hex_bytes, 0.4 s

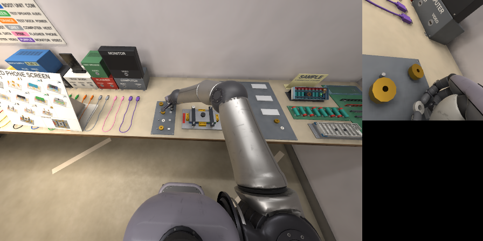R -72 601 478, 0 100 0, -47 0 89, 8, tips 14 24 90, 15 52 91, 5 37 63, -8 34 56. Base. Head 2 58. Camera 598, 0 85 53, 100 0 0

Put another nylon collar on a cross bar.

804801802800800800F3B8008157F78057EF7F68008007DE8008007E5800800800800800
